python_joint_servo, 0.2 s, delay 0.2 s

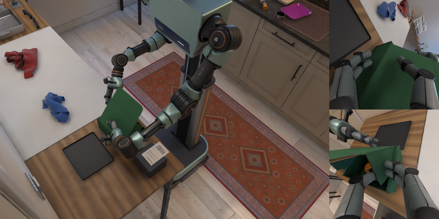R joints -26 -6 114 37 -53 59, 431 -96 126, 60 51 -61, 36 -86 -36, 1, tips 0 -10 146, 12 8 146, -12 9 147. L joints 23 -3 54 57 -85 49, 526 5 104, -6 -86 -51, -51 -41 76, 56, tips 0 37 145, 12 -36 147, -12 -36 147. Torso joints 921. Base. Camera 844 720 1281, -42 -43 -80, -77 64 5
right.servo_j([-0.446, -0.097, 1.995, 0.650, -0.927, 1.030])
right.gripper.move(0.001)
right.move_thumb(0.000, -0.010, 0.146)
right.move_index(0.012, 0.008, 0.146)
right.move_middle(-0.012, 0.009, 0.147)
left.servo_j([0.407, -0.059, 0.939, 0.990, -1.484, 0.851])
left.gripper.move(0.056)
left.move_thumb(0.000, 0.037, 0.145)
left.move_index(0.012, -0.036, 0.147)
left.move_middle(-0.012, -0.036, 0.147)
torso.move(0.921)
base.move(0.000, 0.000, 0.000)

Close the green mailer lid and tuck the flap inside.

right.servo_j([-0.440, -0.093, 1.986, 0.657, -0.930, 1.030])
right.gripper.move(0.000)
right.move_thumb(0.000, -0.011, 0.146)
right.move_index(0.012, 0.009, 0.146)
right.move_middle(-0.012, 0.010, 0.147)
left.servo_j([0.349, -0.056, 1.022, 0.998, -1.476, 0.822])
left.move_thumb(0.000, 0.037, 0.146)
